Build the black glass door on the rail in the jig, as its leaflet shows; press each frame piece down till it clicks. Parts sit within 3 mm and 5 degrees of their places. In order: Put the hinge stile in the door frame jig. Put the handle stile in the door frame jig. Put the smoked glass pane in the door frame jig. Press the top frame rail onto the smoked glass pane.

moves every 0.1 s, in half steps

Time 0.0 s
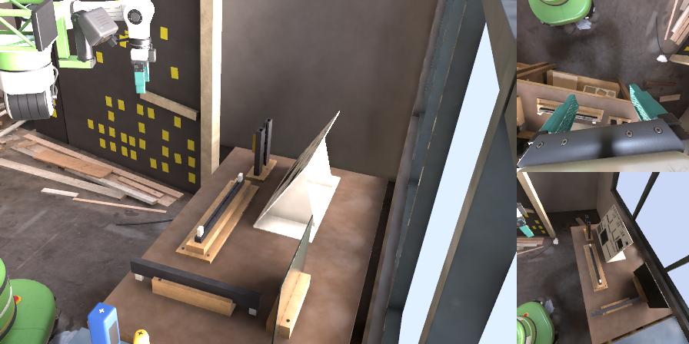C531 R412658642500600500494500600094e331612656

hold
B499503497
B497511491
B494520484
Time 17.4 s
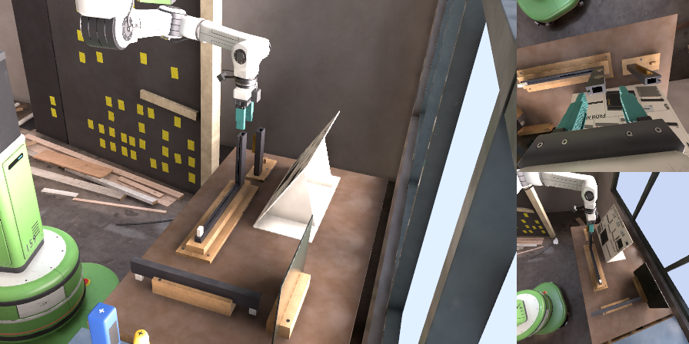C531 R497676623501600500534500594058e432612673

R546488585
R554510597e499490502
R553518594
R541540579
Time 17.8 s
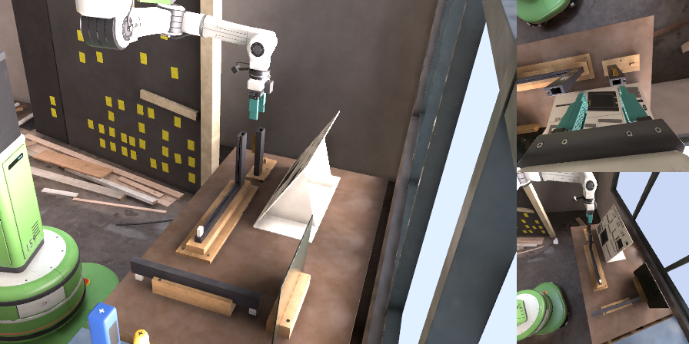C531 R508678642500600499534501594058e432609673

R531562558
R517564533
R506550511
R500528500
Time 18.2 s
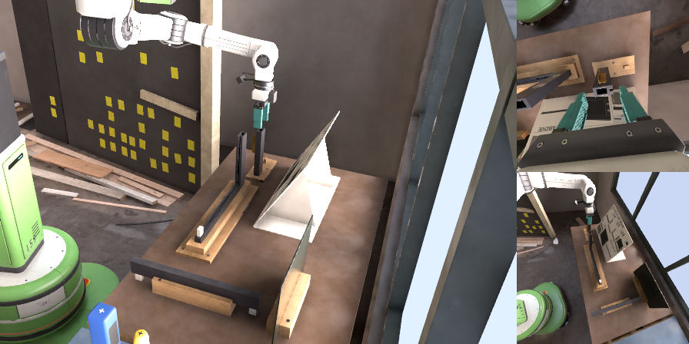C531 R511690648500600499534501594058e433616672

hold
hold
hold
R500514500
R500532500
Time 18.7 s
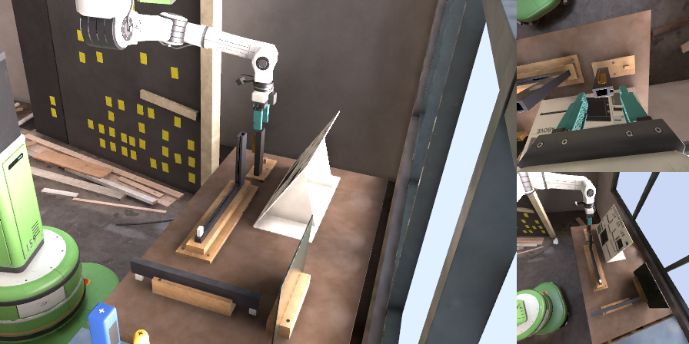C531 R511692648500600500534500594058e433617671

R500550500e506522491
R500560500e506526490
R500566500e505532487
R500564500
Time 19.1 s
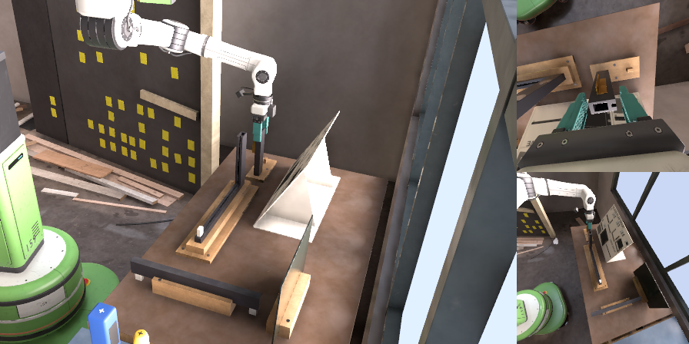C531 R511704648500600500534500594058e434623669

R498550499
R498536499
R500518500
hold
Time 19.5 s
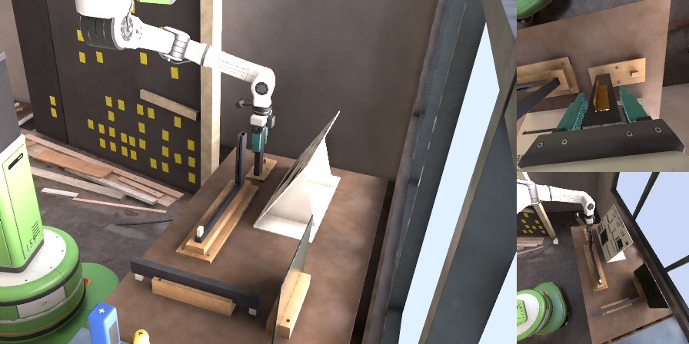C531 R511712648500600500534500594058e434628667

hold
R500498500500500500469
hold
hold
hold
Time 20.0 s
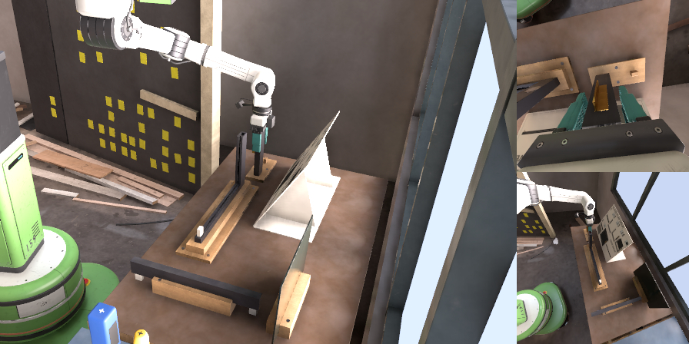C531 R511712649500600500534500594052e434628667

hold
hold
hold
hold
R500496500
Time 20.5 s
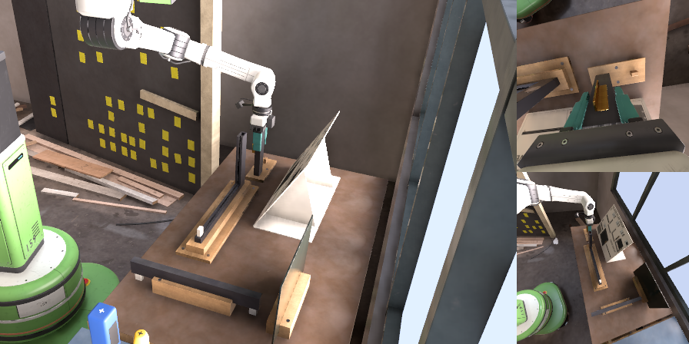C531 R511712649500600500534500594043e434628667

R500480500
R498458499
R487438495
R471428486e475458524
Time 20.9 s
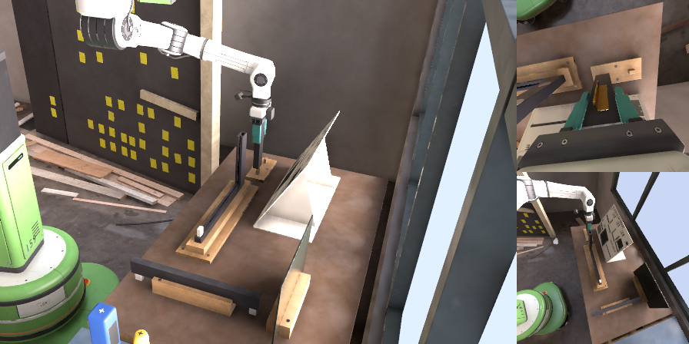C531 R509702648501600500534500594043e433624669

R444440473
R419460459
R409474446
R413480437
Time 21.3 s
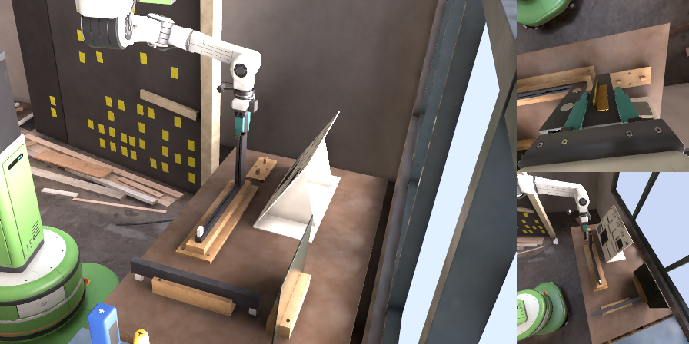C531 R493694638501600500534500594043e421619674

R423484424e472496506
R434488413e493498501
R448492404e516510493
R460496396
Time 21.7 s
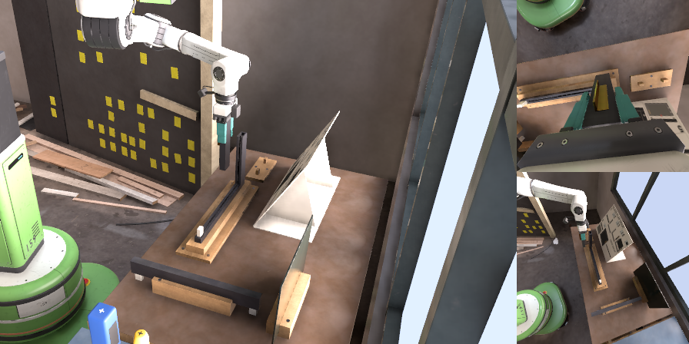C531 R480692619500600500534500594043e418620674

R465498393
R464498395
R464498395
R467496394
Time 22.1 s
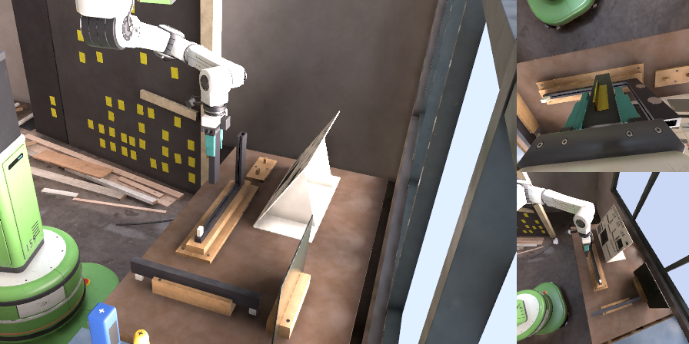C531 R473692596500600500534500594043e429627669

R469496395
R472496394
R477498392
R485498393e588542415
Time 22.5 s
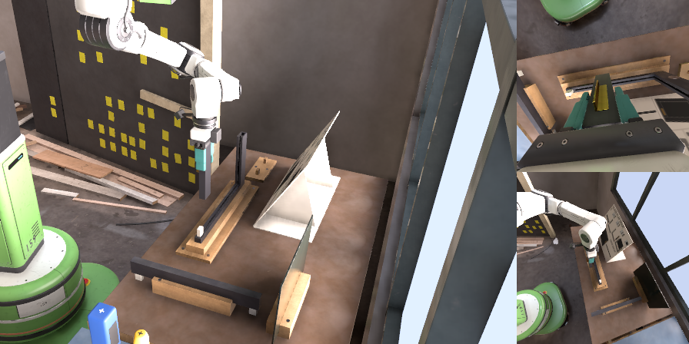C531 R467691573500600500534500594043e446637656

R492498391e597520408
R498500392e600502402
R502500393e581510399
R502500404e567504404
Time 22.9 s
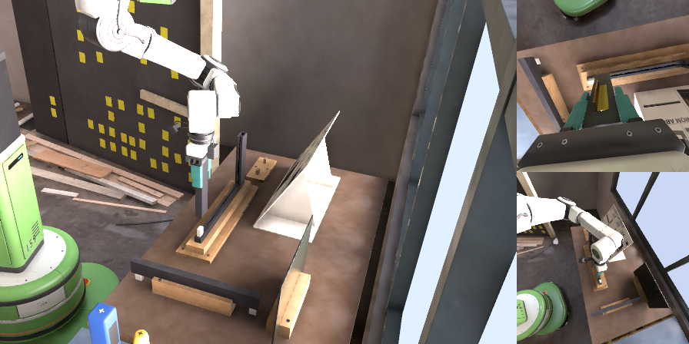C531 R467691550500600500534500594043e467641635

R502508430e552488430
R501516460e529490460
R500512483
hold
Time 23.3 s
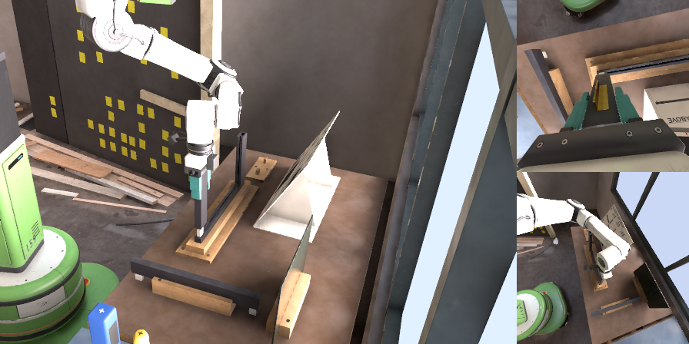C531 R468694542500600500534500594043e474640625

hold
hold
R500502500
R499506502500502500500
R497510501
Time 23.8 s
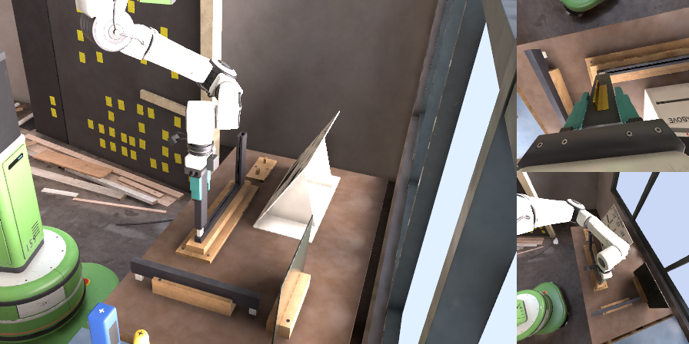C531 R468694542500600500534500594043e474640625

R498510499
R500508500
R500508500
R500510500
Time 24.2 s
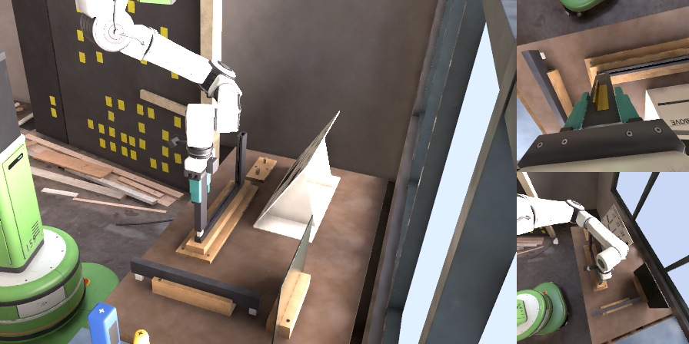C531 R467697542500600500534500594043e473641625

R500510500
R500510500
R500508500
R500508500
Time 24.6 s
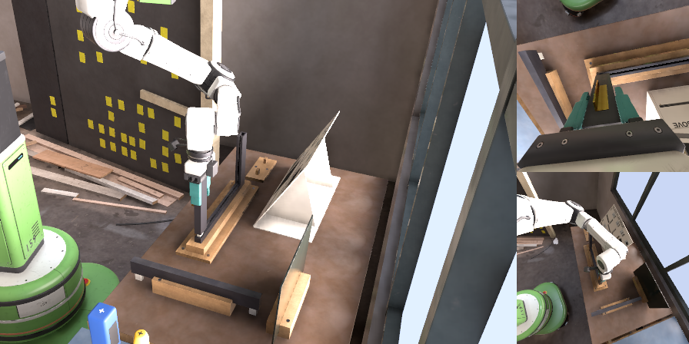C531 R467699542500600500534500594043e472642625

R500508500
R500510500
R500510500
R500508500
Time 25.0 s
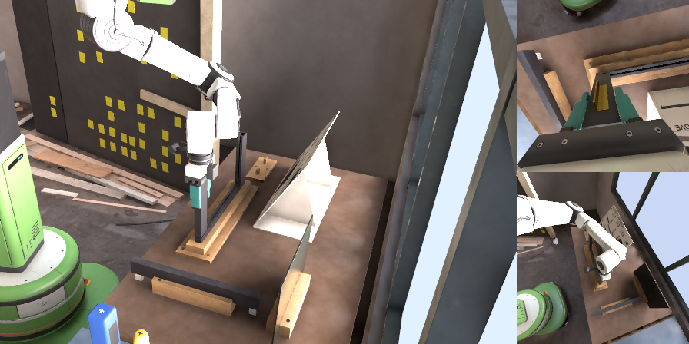C531 R468701542500600500534500594043e472643625

R500508500
R500510500
R500512500
R500516500
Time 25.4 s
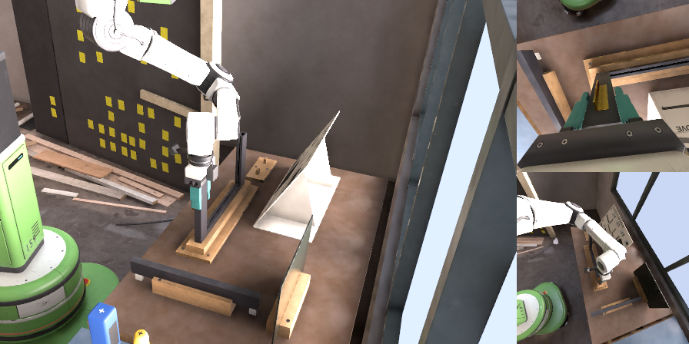C531 R468702542500600500534500594043e471643625

R500520500
R500520500
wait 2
R500508500
R500498500500500500512
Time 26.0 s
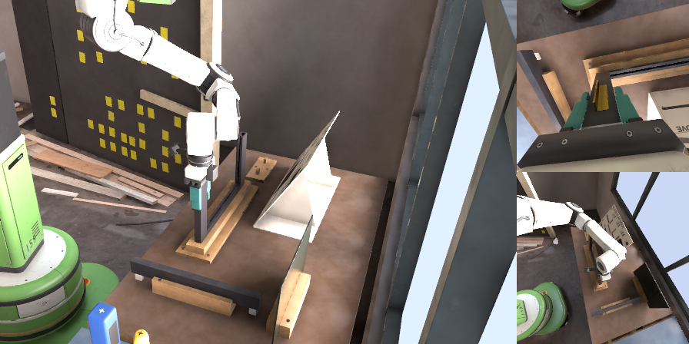C531 R468702542500600500534500594043e471643625

R500496500
hold
hold
hold
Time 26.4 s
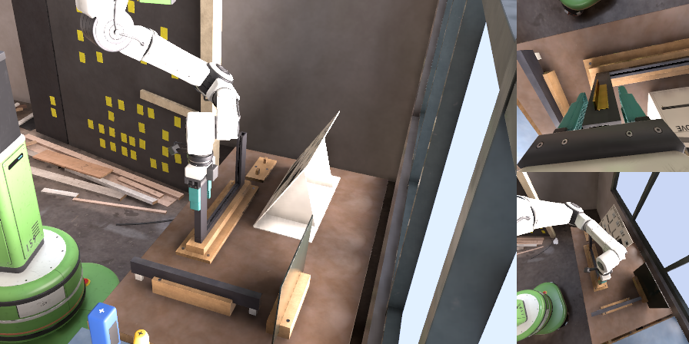C531 R468702542500600500534500594055e471643625

hold
R500496500
R500478500
R498456499e517478496
R498430499
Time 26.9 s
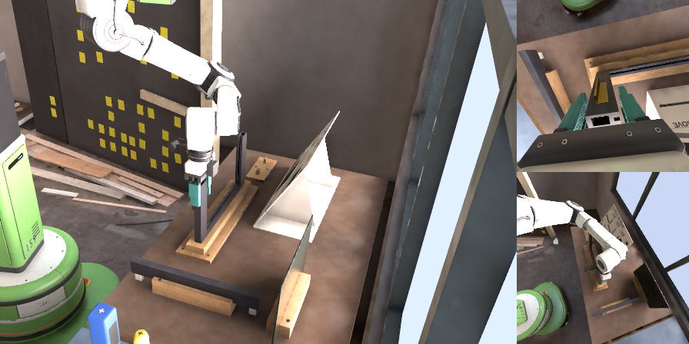C531 R468699542500600500534500594055e473641625

R502408501502498501474e530458490
R507400494501494503500e545432484
R515408484501490503500e555412477
R529444471502478505500e546428467
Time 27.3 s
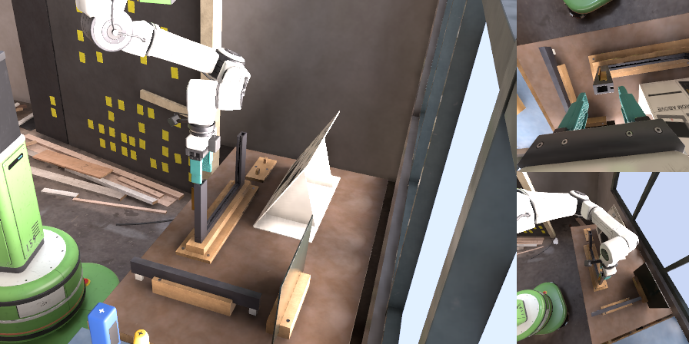C531 R469677541499600500531500595054e482628622

R542482461503468510500e526470461
R548504455502464512500e514502460
R547510452503464510500e510512459
R547510452501464509500e508512458
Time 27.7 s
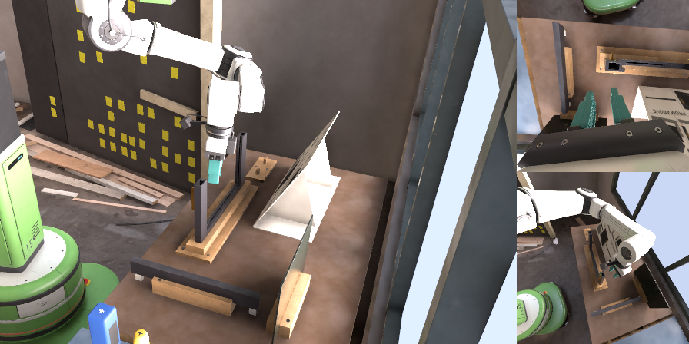C531 R479676532492600501506499600029e486625613

R547510452501464509500e507512462
R546510454498464510500e505512461
R547510452498464510500e504510463
R549510453499464508500
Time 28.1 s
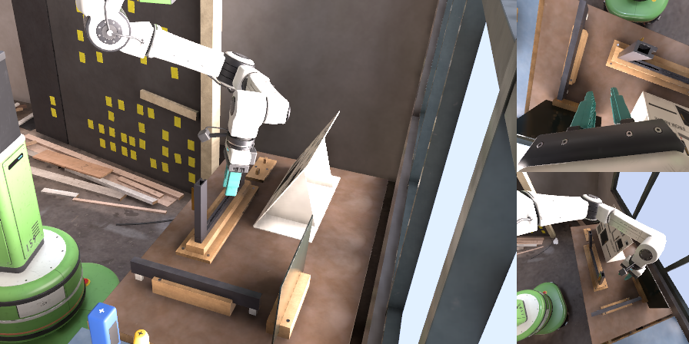C531 R489678521484599498479499598029e488627604

R547510452499464508500
R547510452496464509500
R547510452494464509500
R550510451495464507500
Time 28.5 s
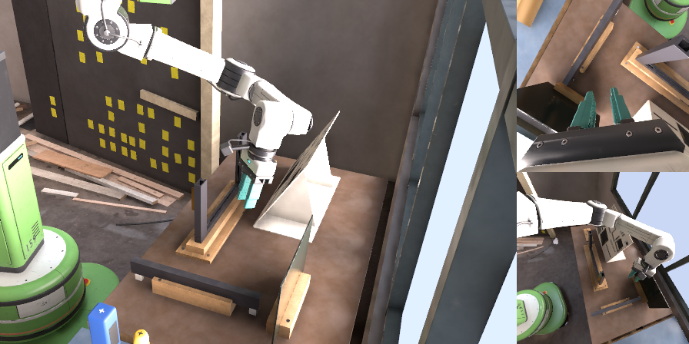C531 R500680511478597491454498589029e488629595

R548510450495464507500
R548510450495464507500
R550510451493464506500
R551508449493464506500
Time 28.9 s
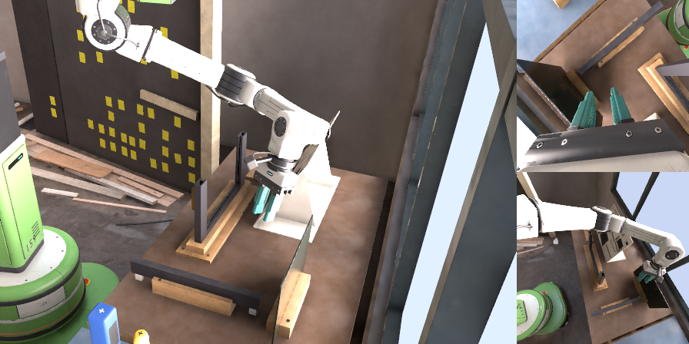C531 R509682502476596483434497575029e488630586

R551508449491464505500
R551508449491464505500
R552510452491464505500
R550508451492464503500
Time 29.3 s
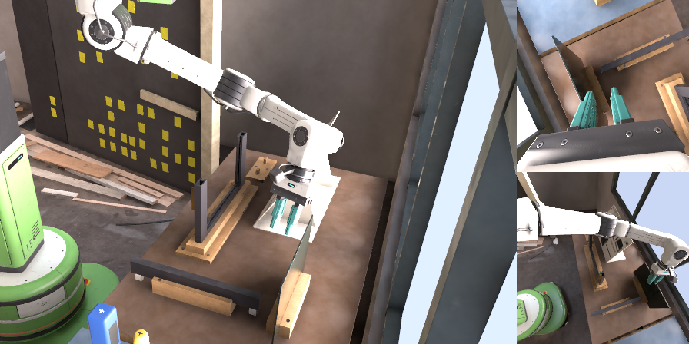C531 R522685490478593470415496552029e488630576

R546508454492466503500
R536506463493474501500
R525504476494482500500
R513500488
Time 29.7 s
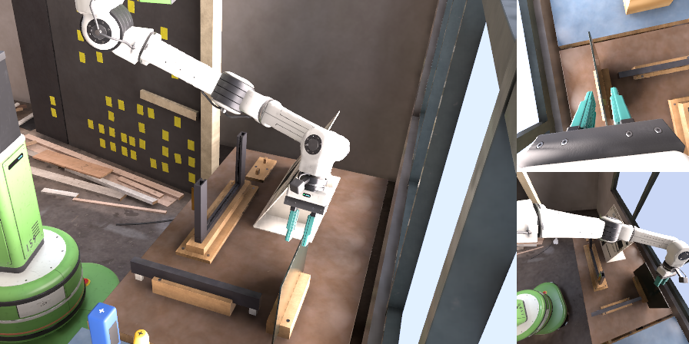C531 R530686482482591462406496535029e487629568

hold
hold
hold
R500518500
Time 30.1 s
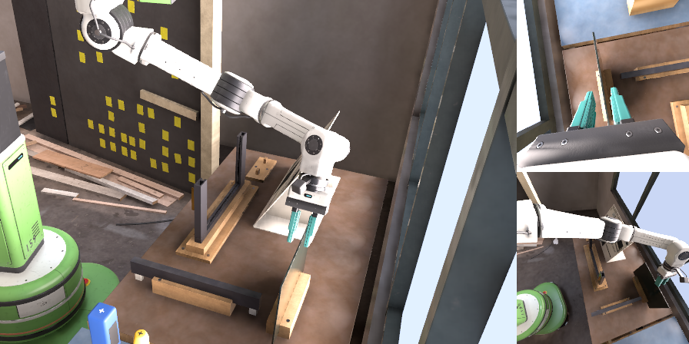C531 R530687482483591461406497534029e487629568

R500538500
R498552499
R497556501
R497552501
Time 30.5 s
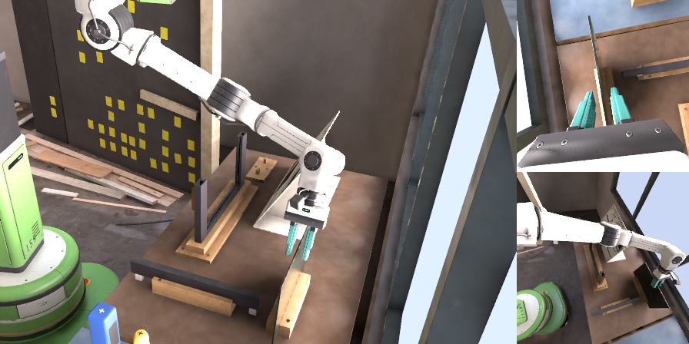C531 R530698482483590461406497534029e485633565

R497544501
R500524500
hold
hold
R500500500500500500470
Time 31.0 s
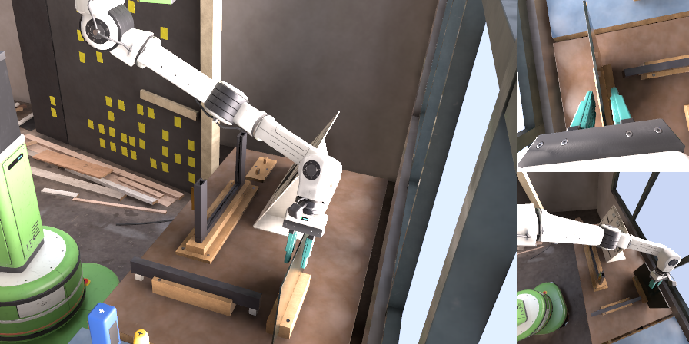C531 R530703482483591461406497534029e483635563

hold
R500498500
hold
hold
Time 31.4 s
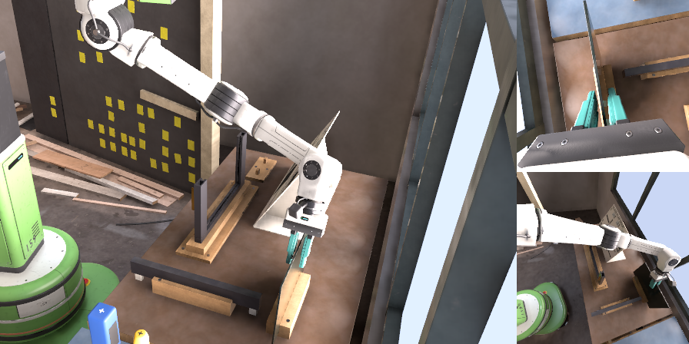C531 R530703482483590461406497534017e483635563

hold
hold
hold
R500496500
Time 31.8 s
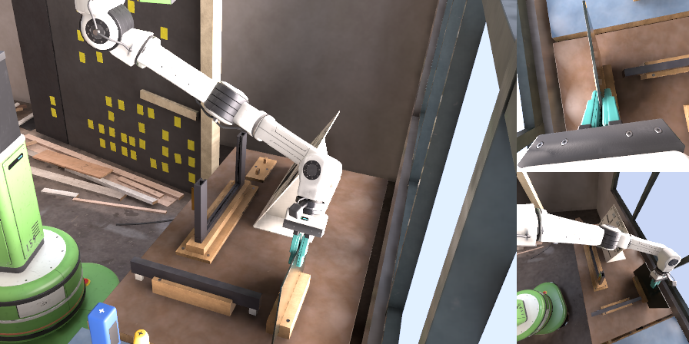C531 R530703482483590461406497534008e483634563

R500480500
R500456500
R503428499e521472523
R499410502
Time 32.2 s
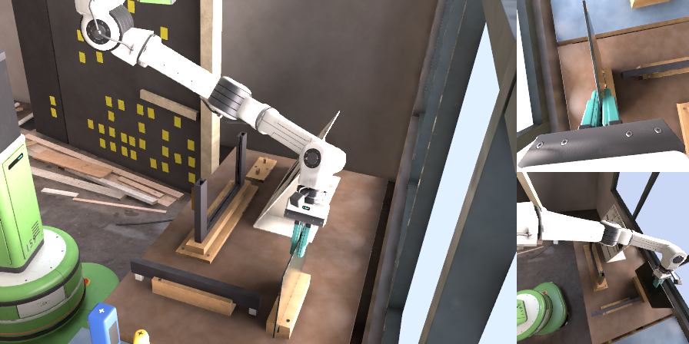C531 R530693482483591461406497534008e485632566

R486406507500500500500
R471408514
R449418525
R433424533498500499500
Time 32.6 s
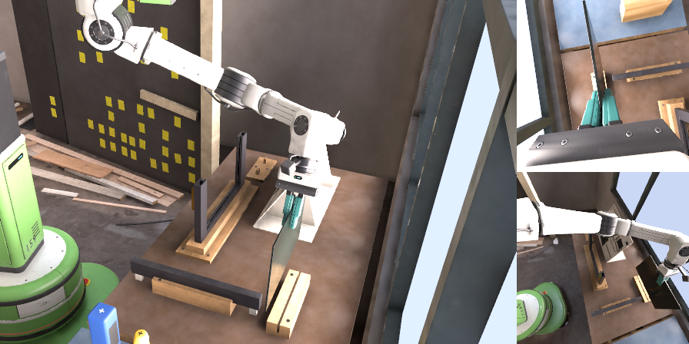C531 R522675486484591461406497533008e489629577

R420430537e503504572
R418434538e502498565
R415436539500502500500
R415436539
